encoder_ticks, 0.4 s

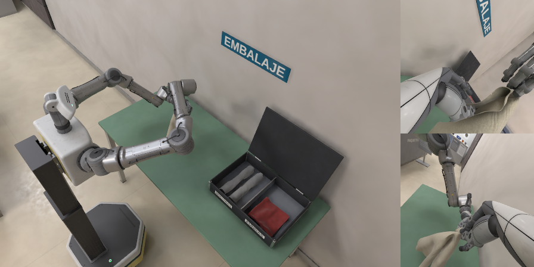R joints 94 61 -72 99 112 -59 -11, 673 -116 432, 0 0 -100, 37 93 0, 0, tips 18 47 134, 26 56 136, 7 48 134, -11 51 131. L joints 89 29 -119 66 58 52 127, 713 -108 326, -55 -83 -9, -84 55 0, 24, tips 15 -30 134, 25 -71 136, 7 -71 136, -11 -71 131. Torso joints 793. Base. Camera -143 -1110 1603, 47 47 -75, 72 -69 2
3122,2738,1229,3170,3322,1376,1926,0,18,47,134,26,56,136,7,48,134,-11,51,131,3058,2373,694,2800,2708,2638,3489,24,15,-30,134,25,-71,136,7,-71,136,-11,-71,131,793,0,0,2048

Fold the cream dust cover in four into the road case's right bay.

3122,2738,1229,3169,3321,1376,1927,0,21,71,121,20,37,128,5,43,131,-11,52,131,3050,2354,704,2787,2712,2629,3484,24,15,-30,134,25,-71,136,6,-71,136,-11,-71,131,793,0,0,2048
